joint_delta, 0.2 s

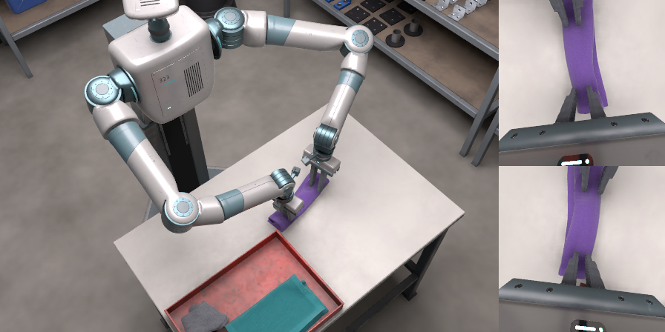R joints 72 7 -99 87 -106 71 -19, 543 103 33, -2 14 -99, 98 20 0, 16. L joints 79 52 -111 113 72 -58 -14, 513 263 32, 3 -14 -99, -98 -20 0, 24. Torso joints 791. Base. Camera 1256 -505 1690, -48 31 -82, 61 79 -6

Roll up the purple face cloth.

R520505511522516518511537 L526511505524520480502529
